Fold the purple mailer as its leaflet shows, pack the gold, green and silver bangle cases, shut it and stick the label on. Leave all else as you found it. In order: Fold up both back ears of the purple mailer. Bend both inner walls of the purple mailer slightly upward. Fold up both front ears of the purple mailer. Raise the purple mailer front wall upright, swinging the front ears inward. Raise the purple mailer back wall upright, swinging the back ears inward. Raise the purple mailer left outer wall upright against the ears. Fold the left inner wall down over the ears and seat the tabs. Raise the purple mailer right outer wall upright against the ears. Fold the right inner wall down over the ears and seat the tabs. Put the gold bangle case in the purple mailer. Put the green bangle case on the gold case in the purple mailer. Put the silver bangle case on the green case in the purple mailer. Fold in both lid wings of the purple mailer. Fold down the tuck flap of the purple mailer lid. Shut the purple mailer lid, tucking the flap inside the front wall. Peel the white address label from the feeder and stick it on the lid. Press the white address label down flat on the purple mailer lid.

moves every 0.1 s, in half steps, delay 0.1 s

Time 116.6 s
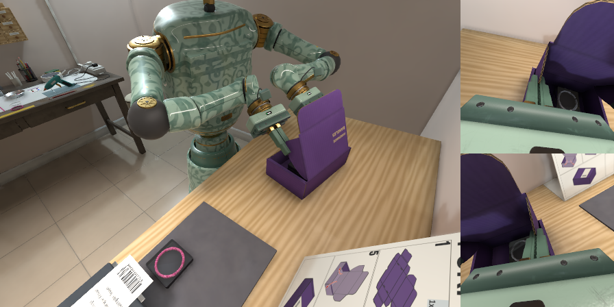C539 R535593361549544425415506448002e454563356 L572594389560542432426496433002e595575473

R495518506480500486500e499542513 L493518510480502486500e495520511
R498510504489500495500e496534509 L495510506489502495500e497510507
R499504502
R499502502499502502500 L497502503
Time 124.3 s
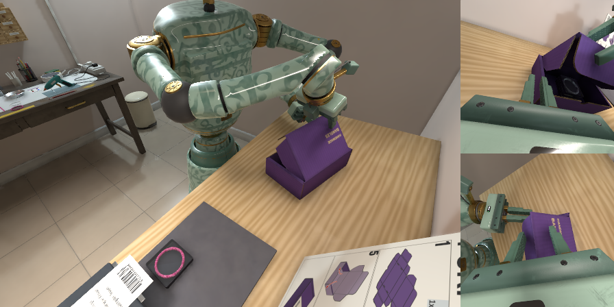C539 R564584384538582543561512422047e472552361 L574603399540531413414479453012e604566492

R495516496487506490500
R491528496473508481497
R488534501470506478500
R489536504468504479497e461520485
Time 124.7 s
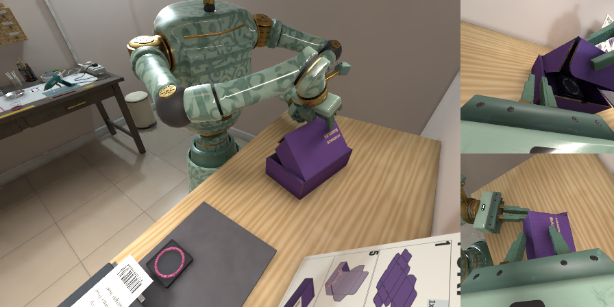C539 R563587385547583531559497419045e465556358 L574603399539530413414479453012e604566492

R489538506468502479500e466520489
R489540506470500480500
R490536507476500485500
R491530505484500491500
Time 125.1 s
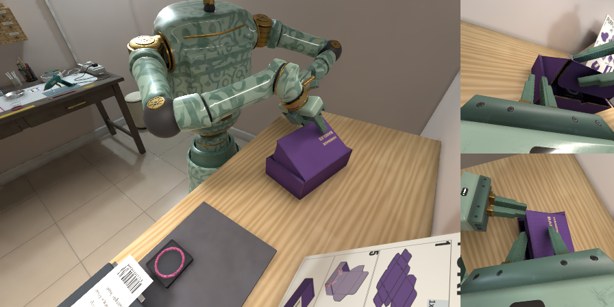C539 R561594388561578513556470423044e459561357 L574603398539530413414479453012e604567492

R493524501495502498500
R496520500503502503504
R496516500506502507500
R496512498506500507500
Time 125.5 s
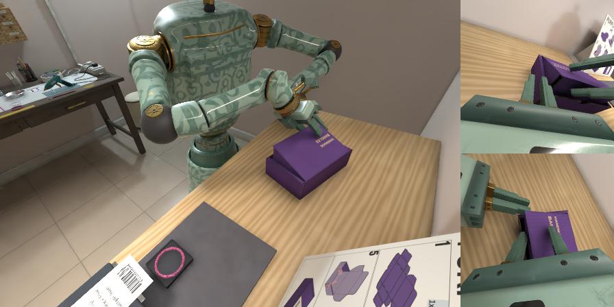C539 R560598389562577511555466424049e458563357 L574603398539530413414479454012e604567492

hold
hold
R500506496
hold
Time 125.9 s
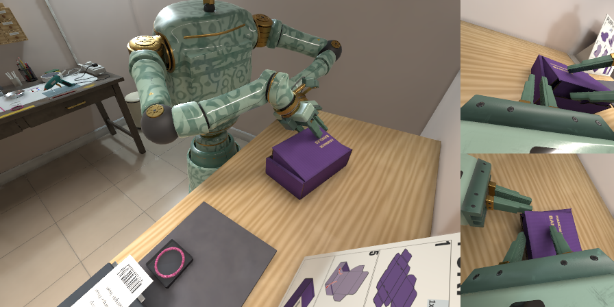C539 R560598389561578512556468423049e458563357 L574603398539530413414479454012e604566492

hold
R492506503505504513509 L518486499
R486506511511506525519 L541458497508502501500
R488502517515506529500 L578446487512506499500e520422539
R490504517514504528500 L596452486519512497511e518406552
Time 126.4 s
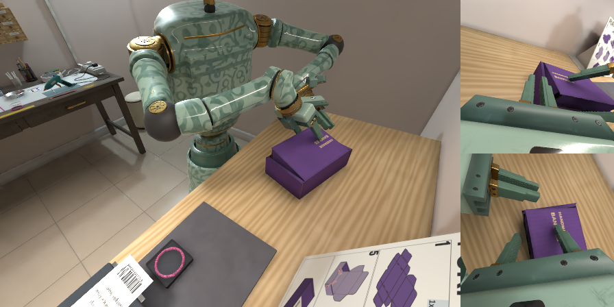C539 R558599391550585516557481420069e462559357 L583597397538535414413481454012e607557497

R493510510510504522500 L575464510537528497500e511394564
R497514507509504515500 L537476539554542496514
R498518505505502509500 L513482550556546497500
R498518504503500503500 L505484546554542496500
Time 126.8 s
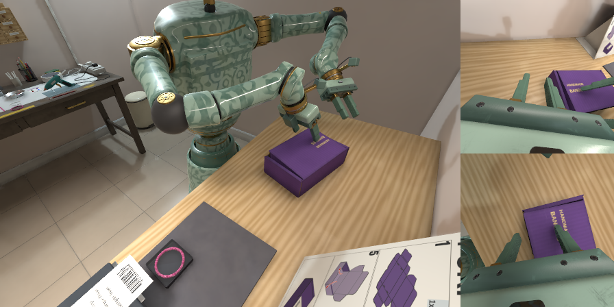C539 R557601392540589520556493418069e466557359 L594591403517561423403496475031e608535509

R497518501 L509486544553540495509
R498514499 L507486543554540496500e490450493
R500512500 L505488546556542497500e497482483
R500510500 L502490545554542498505e497480472
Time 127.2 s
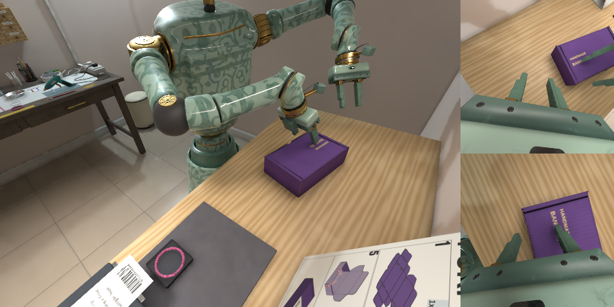C539 R557604393540589520556493418068e466559359 L596587412500586449400503505040e605523509

L502490540547538497500e495474463
R500492500 L500494529536528499500
R500464500 L500500515520514500500
R486436487501512507492 L500502504507504499500
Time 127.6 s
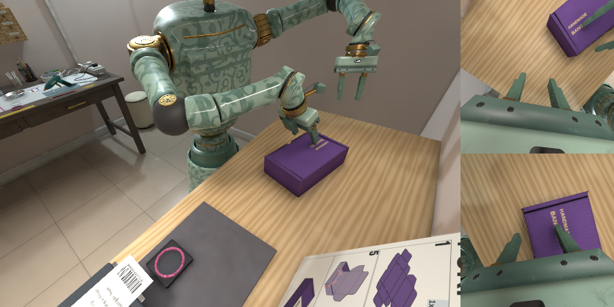C539 R557601392540589520556494418068e466557359 L597585418493596472403500526045e605520504

R457424465503536517500
R431430445504558526481
R417446432504570530500 L497502501
R421462436504566530492
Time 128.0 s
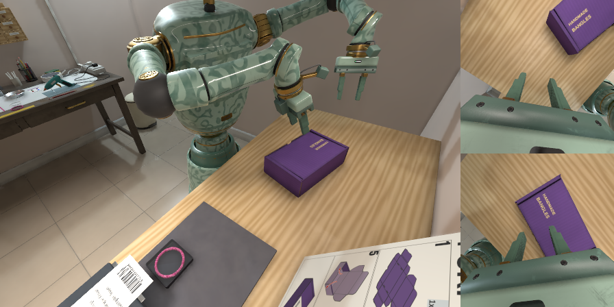C539 R544587382530595509522502402048e458540355 L596585418493596472403501526045e605519504

R439474451503552523500
R460482467502534516500
R478490481502518510500
R490496493500508504500
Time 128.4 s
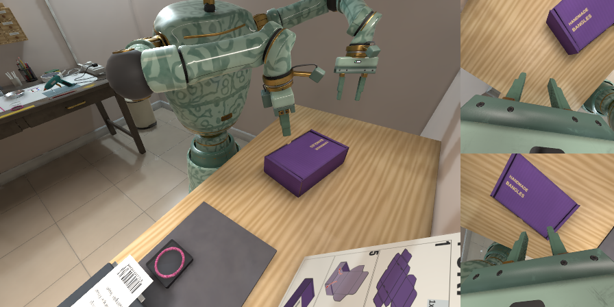C539 R534582374520598504494506400040e453532354 L596586418493596473403501526045e605519504

hold
hold
hold
R478498477490504507500
R453496453482512511500
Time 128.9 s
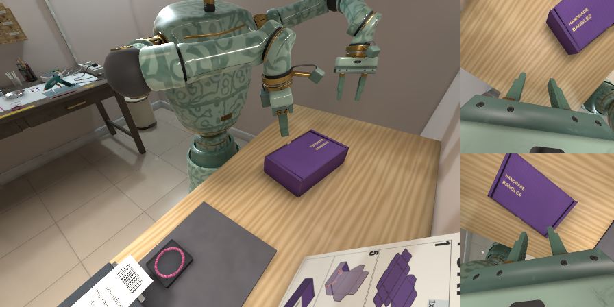C539 R532583372517598500491502400040e452531354 L596586418493596473403501526045e605519504

R432494432473518516500
R420494416467522520500
R414494409466524522500
R410494407466524522500
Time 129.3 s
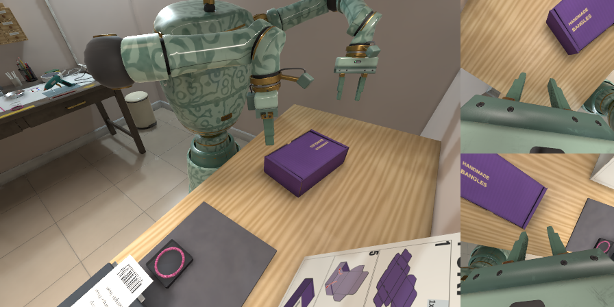C539 R518582357505598480479482404040e443524354 L596586418493596473403501526045e605519504

R410496407467524520500
R409498409469524521500
R409502409472522518500
R410504407473522516500
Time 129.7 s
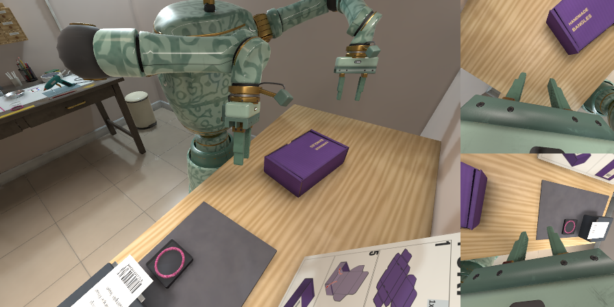C539 R499581338485590459468457416040e433522354 L596586418493596473403501526045e605519504

R409506409476522515500
R409508409479522512500
R409510409482522511500
R409514411482520511500
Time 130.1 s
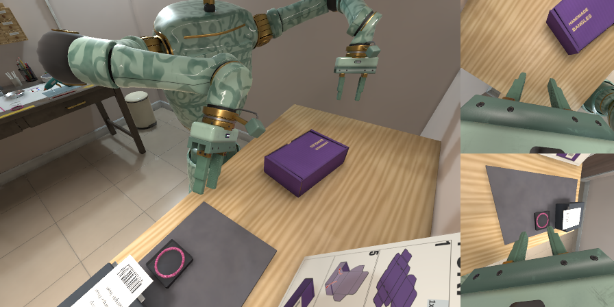C539 R479583318470581449460441430040e424525354 L596586418493596473403501526045e605519504

R410520411482520510500
R416530418485518509500
R445542447490512507500
R477548479494506504500
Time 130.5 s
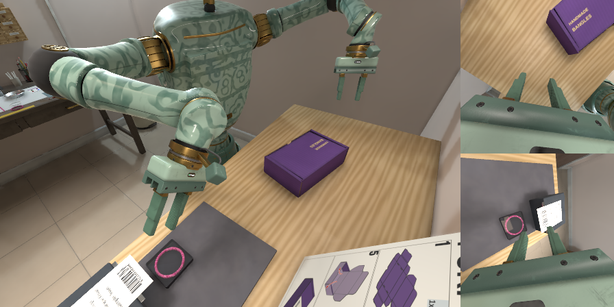C539 R461588300457572446456431443040e419532353 L596586418493596473403501526045e605519504

R495536496
R498518499
R497506501
hold
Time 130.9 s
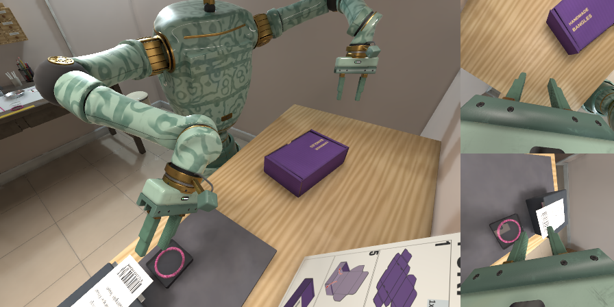C539 R460595299455571446456430445040e419534353 L596586418493596473403501526045e605519504

hold
hold
R480516486500498500496
R462530472
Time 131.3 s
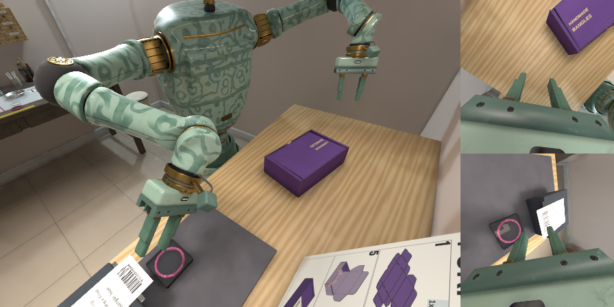C539 R457598297456571445456430444035e418535353 L596586418493596473403501526045e605519504

R461526465
R470512469500500500482
R482500481
R491494491498500499482
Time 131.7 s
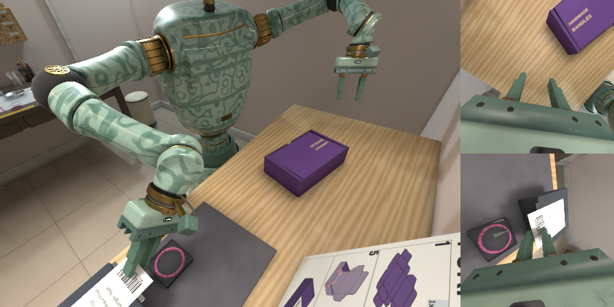C539 R452600291456571446456430444018e415538354 L596586418493596473403501526045e605519504

R495492496
R495504498
hold
hold
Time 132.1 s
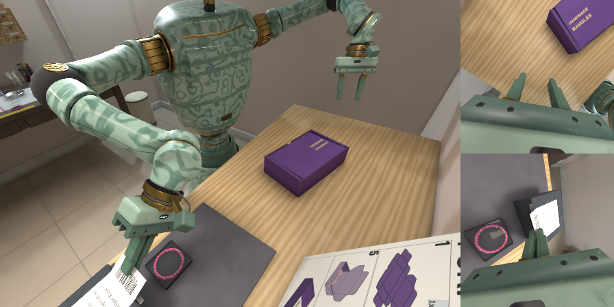C539 R452597291455569443457428446003e415537354 L596586418493596472403501526045e605519504

hold
R496506498 L479498478499512502492
R496492498 L458496457497526503481
R502470505 L444496444495536502500
R510446516 L439496440495540502490
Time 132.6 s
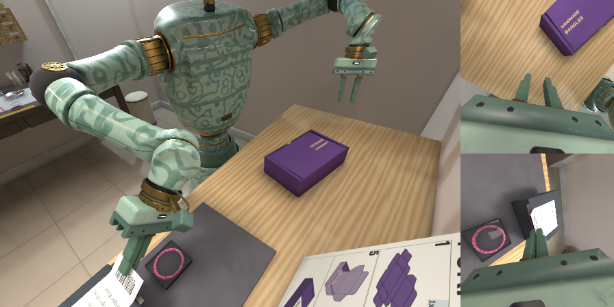C539 R451595290455569444457428446000e414536354 L590585412488595472407500538026e604520496

R515404520501498498500 L437496441494540504500
R521388522498494499500e493452510 L435498440494542504492e492506431
R548416544494480499500e497458507 L436498438494542504500e485506432
R578452570489468500500 L438500437494538504494
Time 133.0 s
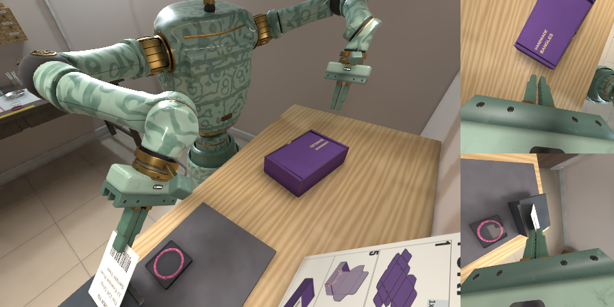C539 R456575295459570441458428444000e412528356 L577585399478594474424500565006e602521481

R592480588487464501500 L442514439494532504500
R597498592487462501500 L446526440495524502500
R594512593487462501500 L457536450497512501500
R593518597487460499500 L469538462
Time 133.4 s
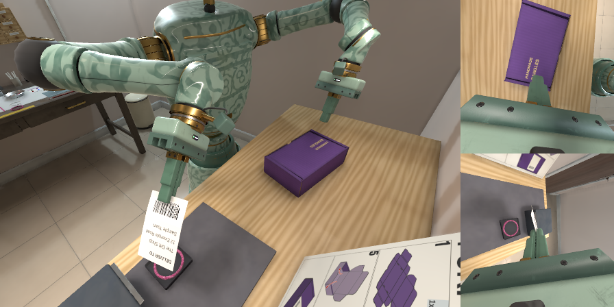C539 R475573313477563426474423442000e418525355 L565589386471593477440500580000e597527466

R594520597487460499500 L483524479
R595520596487462499500
R598516594487462501500
R599508591487460501500
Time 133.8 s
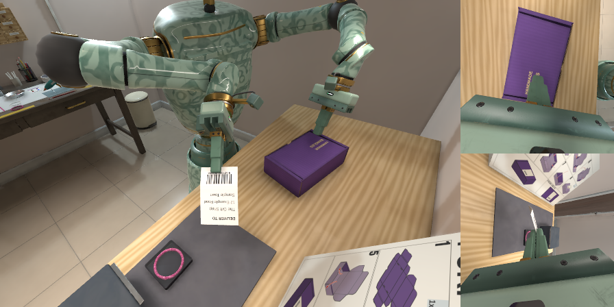C539 R496577333500555416491417445000e434524353 L561593382470593477440500580000e596529463

R600506589487460501500
R599506591485460500500
R599510593485458500500
R596514594485458500500
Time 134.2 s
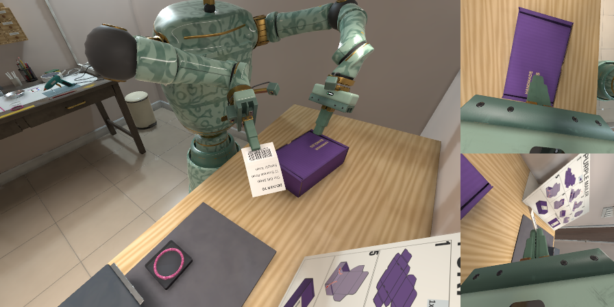C539 R520579354528544415508411456000e456524356 L561593382470593477440501580000e596529463

R593520595487458501500
R588524592487460499500 L500500500
R571522576489468500500
R552518556492476499500
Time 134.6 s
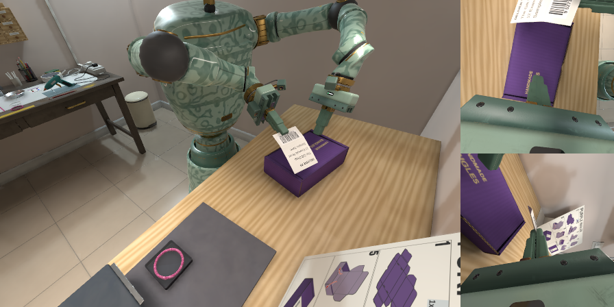C539 R539583372550537422519407469000e474530363 L562593382470593477440501580000e596529463

R529510533496486498500
R513504515498492499500
hold
R501500503
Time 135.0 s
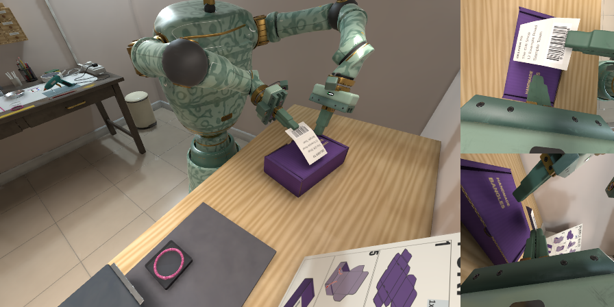C539 R543585377556535425520406472000e477532364 L562593382470593477440501580000e596529463

hold
hold
R500518500e508506506 L495504472
R502538501 L488512440500502500500
